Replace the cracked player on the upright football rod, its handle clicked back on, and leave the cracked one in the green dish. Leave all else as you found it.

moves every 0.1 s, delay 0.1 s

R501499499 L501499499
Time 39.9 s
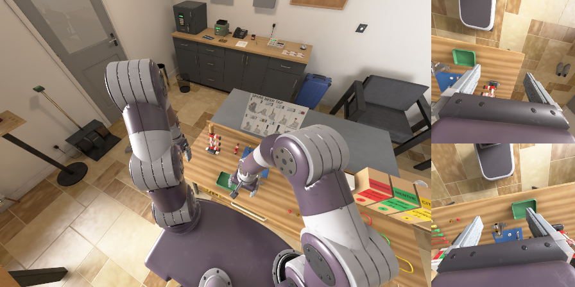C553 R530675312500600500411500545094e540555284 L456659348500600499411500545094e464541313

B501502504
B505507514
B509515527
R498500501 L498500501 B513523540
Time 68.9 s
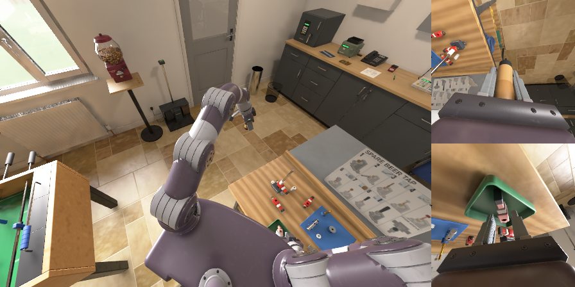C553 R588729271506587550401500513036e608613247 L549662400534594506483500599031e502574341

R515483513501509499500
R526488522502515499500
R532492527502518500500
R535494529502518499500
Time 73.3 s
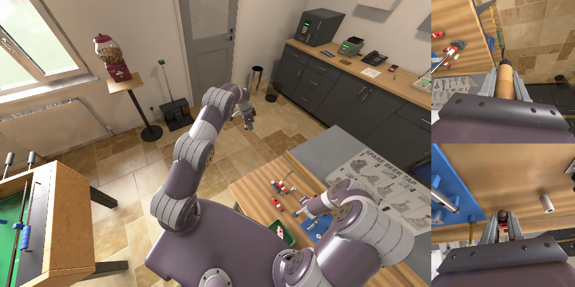C553 R636725311548582531447500585022e599609284 L549662400534594506483500599031e502574341

R494469504499518500500
R493469505500518499500
R493469505500519499500
R492469505499519500500
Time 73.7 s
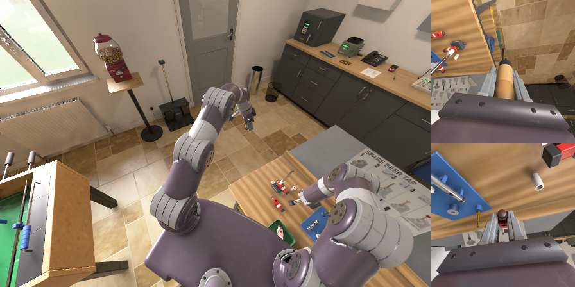C553 R633711313555582516472500596022e592597290 L549662400534594506483500599031e502574341

R491470505499518500500
R490470506500518500500
R489470506500519500500
R489471506499519500500
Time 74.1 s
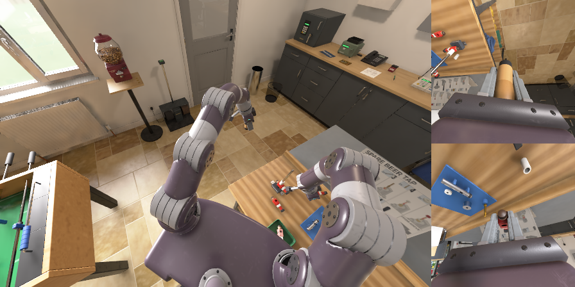C553 R629698316557582501499499600022e585585295 L549662400534594506483500599031e502574341

R489472507499519499500
R488472507500519499500
R487471508500518500500
R486472508499518500500
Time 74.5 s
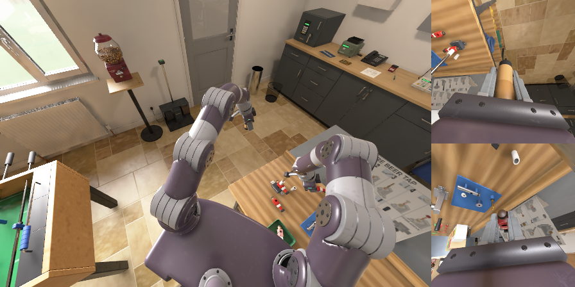C553 R624686319556582486526499597022e580577299 L549662400534594506483500599031e502574341

R485473509499519500500
R484475510500519500500
R483475511500518500500
R482476512500518500500
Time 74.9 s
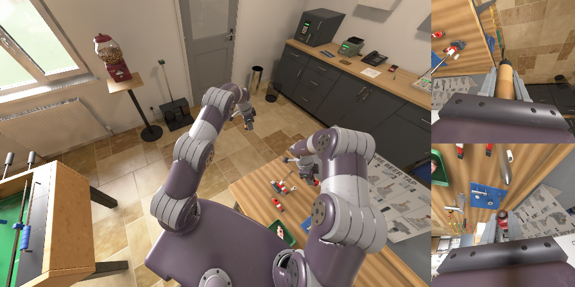C553 R618675324550582471551499586022e576573300 L549662400534594506483500599031e502574341

R480478514500519500500
R479481515500519500500
R477485516500518500500
R476491517499518500500
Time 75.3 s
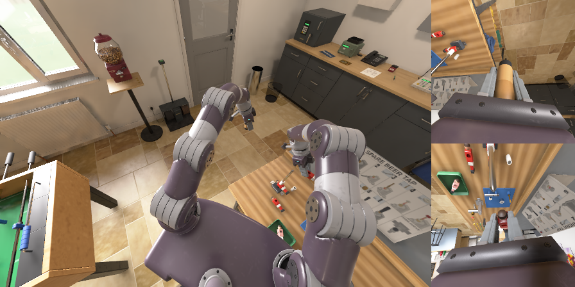C553 R609667331540582459573499568022e572576304 L549662400534594506483500599031e502574341

R477498518500518500500
R483505513500514500500
R489508507500510500500
R494506503500506500500
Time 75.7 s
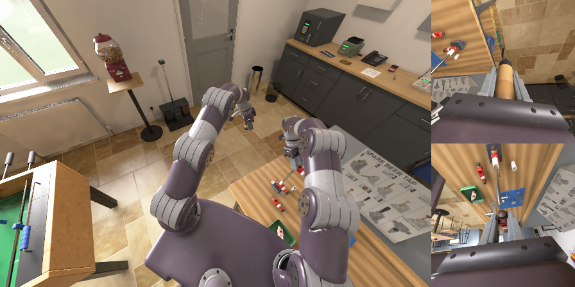C553 R601668337530582450586500551022e571585308 L549662399534594506483500599031e503574340

R497502501
hold
hold
hold
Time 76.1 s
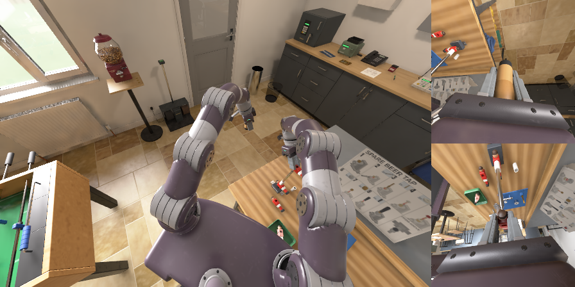C553 R600669338528582450587500549022e571586309 L549662399534594506483500599031e502574340

L500499499
hold
R501500498
hold
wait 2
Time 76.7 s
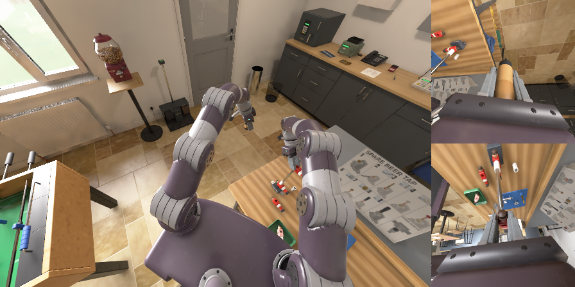C553 R601669338529582450587500549022e571586309 L549662400534594506483500599031e502574340

R500500498
R500502498
R500504498
R500505499
R500505499
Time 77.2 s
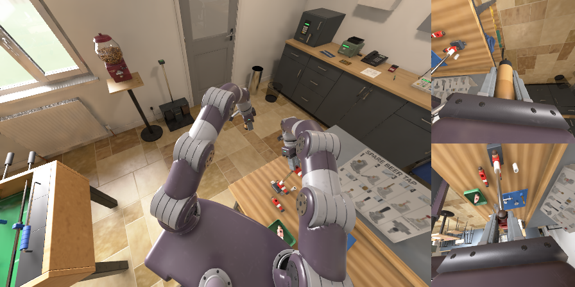C553 R601671338529582450587500549022e571588310 L549662400534594506483500599031e502574340

R500504498501500500500
R500499498500500500500
hold
hold
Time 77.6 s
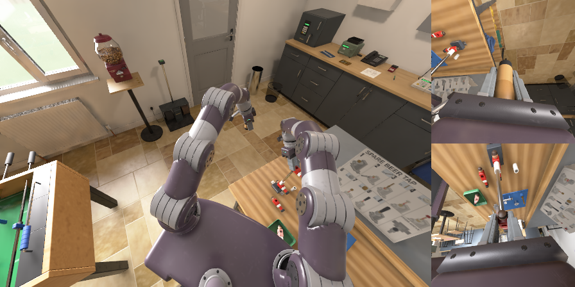C553 R601672338529582450587500549022e572588310 L549662400534594506483500599031e503574341

hold
R499499498501500500500
hold
hold
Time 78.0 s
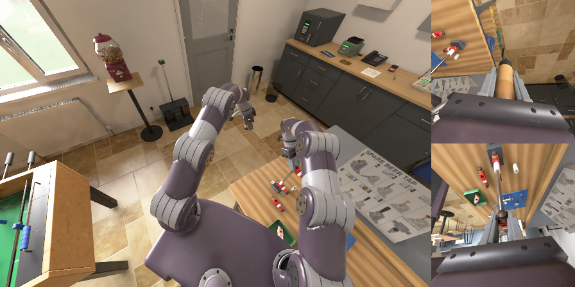C553 R601672338528582450587500549022e571587309 L549662399534594506483500599031e502574340

R498497501
R497495503501501500500
hold
R499498499
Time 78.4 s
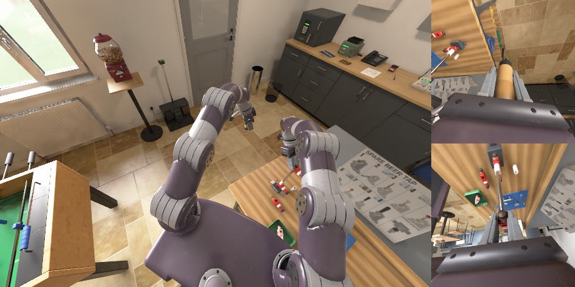C553 R600671339528582451587499549022e571587309 L549662399534594506483500599031e502574340

hold
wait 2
R500501498
R500503498
R500504499
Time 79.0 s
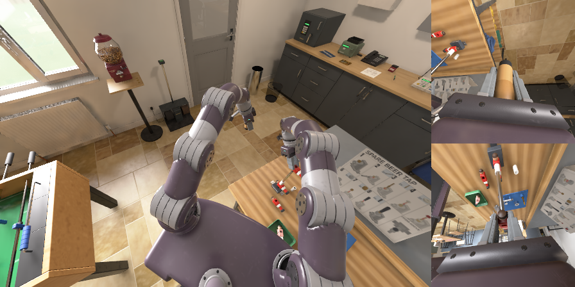C553 R600671339528582450587500549022e571588310 L549662400534594506483500599031e502574340

R500504499
R500504499
R500503498
R499502498
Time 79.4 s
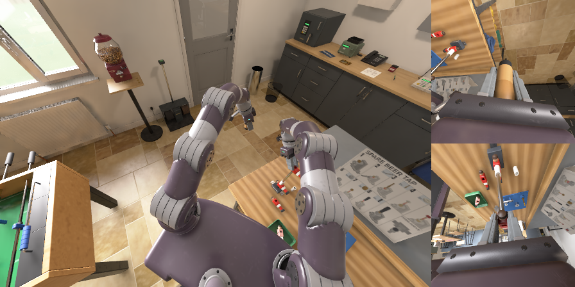C553 R600673339528582450587500549022e571589310 L549662399534594506483500599031e502574340

hold
R500499499
hold
R500501499
R500511498
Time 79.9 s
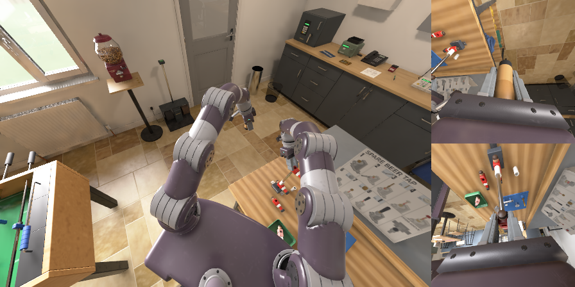C553 R600674339528582450587500549022e571590310 L549662400534594506483500599031e503574340

R500522498
R500533499
R500540499
R500542499
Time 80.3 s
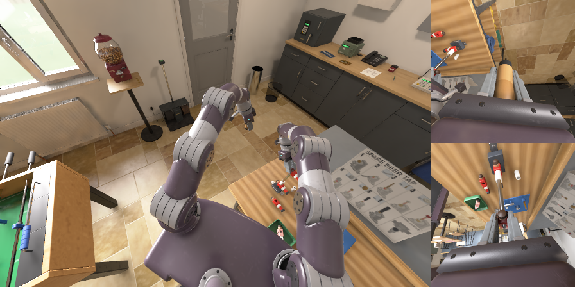C553 R600685339528582450588500548022e572601312 L549662400534594506483500599031e503574341

R500541498
R500538498
R500533498501499500510
R500523498
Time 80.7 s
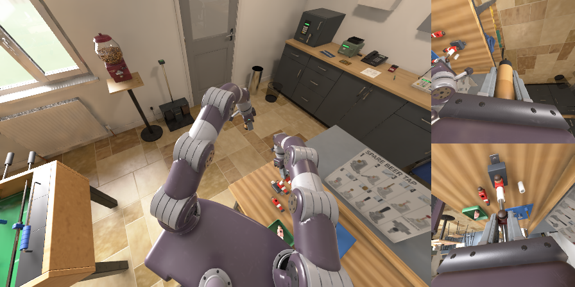C553 R600703339528582450587500548024e572616313 L549662400534594506483500599031e502574340

R500514498
R500506498
hold
R500499499500500500490
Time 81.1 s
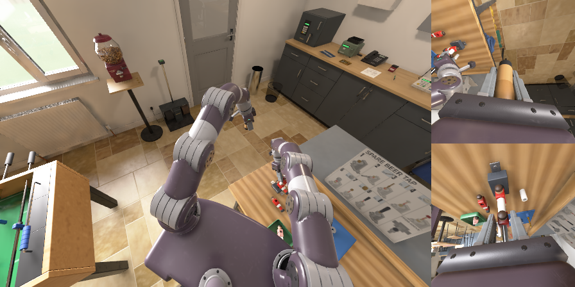C553 R600709338528582451587499549032e572620313 L549662399534594506483500599031e502574340

hold
R499499498
hold
hold
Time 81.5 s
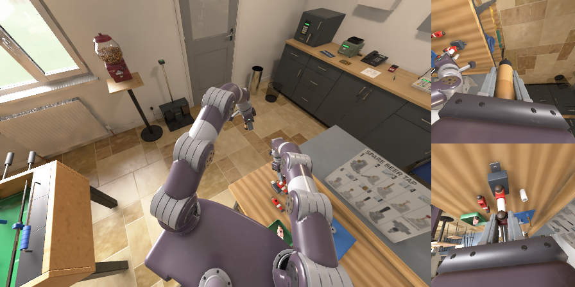C553 R600709339528582451587500549023e572620313 L549662400534594506483500599031e502574340

R500498499500500500523
hold
R500498498
R499496499
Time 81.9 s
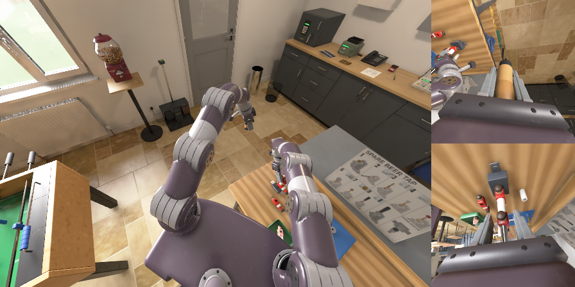C553 R600708339528582450587500549046e572620313 L549662399534594506483500599031e502574340

R496488505
R493480511
R492479511
R494481511501499500500
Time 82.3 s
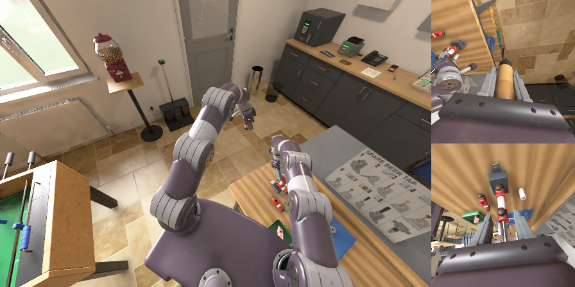C553 R598703342528582451587500549046e570618314 L549662399534594506483500599031e502574340

R498484516503493500500
R502485524506486500500
R510486530508480499500
R517486533508476499500
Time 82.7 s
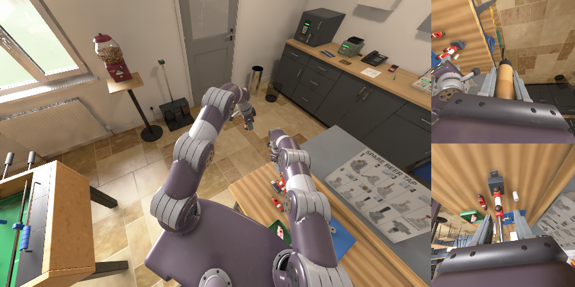C553 R598696351535585460579496561046e568614314 L549662399534594506483500599031e502574340

R520486534507473498500
R522487533506472497500
R523488531505472496500
R523488529504471496500
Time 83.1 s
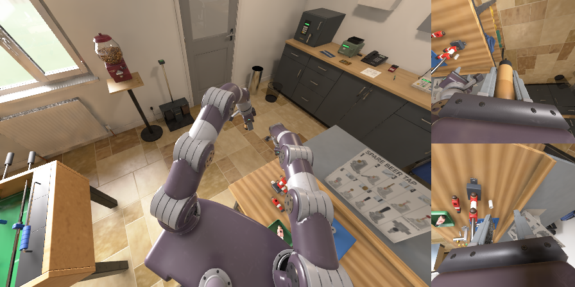C553 R607690366549586485549487586046e568609314 L549662399534594506483500599031e503574340

R523489526502471496500
R522489525501472495500
R521490523501472494500
R520491521500472494500
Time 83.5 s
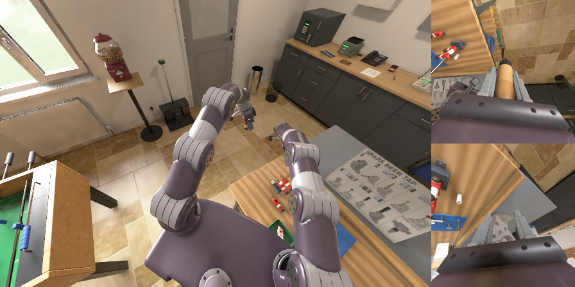C553 R617686379556582510508483598046e572605313 L549662399534594506483500599031e502574340

R519493517498472494500
R518495515498473493500
R517498511497473493500
R517500508496472493500
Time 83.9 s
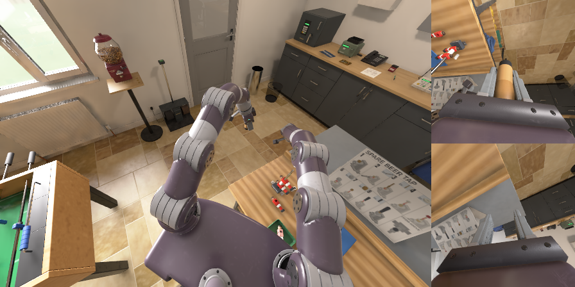C553 R625683387556577530467487593046e577603311 L549662399534594506483500599031e502574340

R516502504495472493500
R515505500495473494500
R513509496495473494500
R512511492494473494500
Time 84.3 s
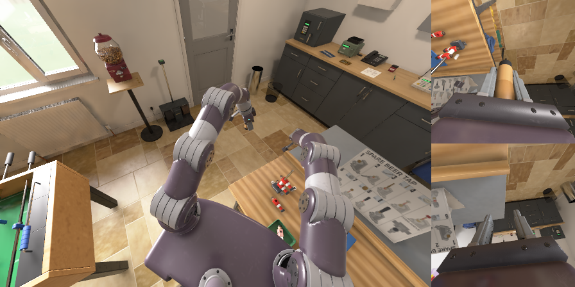C553 R632685389548575546431499572046e584602308 L549662399534594506483500599031e502574340

R511514488494474495500
R509515484494475496500
R505513484496481497500
R503508488498488498500
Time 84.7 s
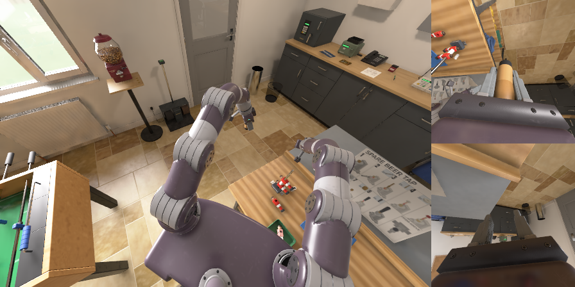C553 R636691384534576555409511541046e593602305 L549662399534594506483500599031e502574340

R501506489498492499500
R499507489498492500500
R500507489498492500500
R500507488498492500500
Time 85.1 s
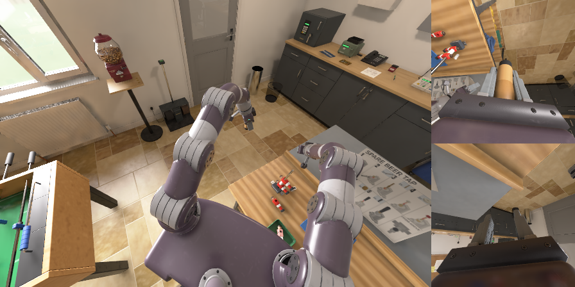C553 R638695380528577557405514528046e596602304 L549662399534594506483500599031e502574340

R500512480497487500500
R501520468495479500500
R499526458496475500500
R496526454497476502500
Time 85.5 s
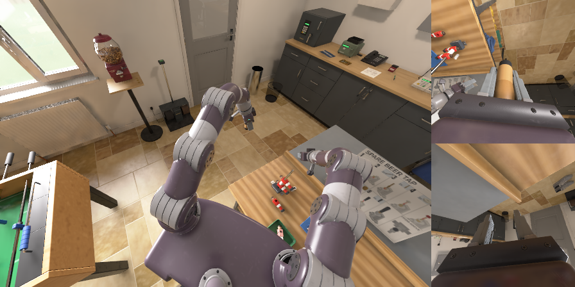C553 R639702370514580558401515503046e604604298 L549662399534594506483500599031e502574340

R493524453498478503500
R490522452499480504500
R488520452500482506500
R487518452501484507500
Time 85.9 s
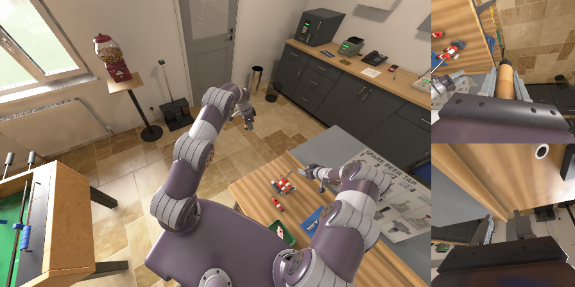C553 R635713351492582557405511471046e614608289 L549662400534594506483500599031e502574341

R486516453501486507500
R486515457501489507500
R489511465502493506500
R492508475501496504500
